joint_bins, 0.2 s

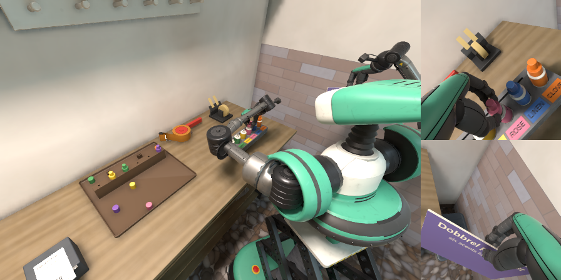R joints 130 87 -73 117 -95 106 -136, 394 -395 343, 0 0 -100, 94 -33 0, 0, tips 15 39 124, 23 51 125, 6 53 125, -10 43 56, -22 42 51. L joints 92 23 -80 93 47 -90 80, 583 12 104, 1 -4 -100, -98 -21 -1, 19, tips 16 -30 124, 24 -64 125, 6 -63 125, -10 -43 56, -22 -42 51. Torso joints 213. Base. Camera -177 538 717, 72 -27 -63, -34 -94 2

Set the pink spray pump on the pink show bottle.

128 128 128 128 128 128 128 0 128 128 128 128 128 128 128 128 128 128 128 128 128 128 128 128 128 128 127 128 128 128 9 128 128 128 128 128 128 128 128 128 128 128 128 128 128 128 128 128 128 128
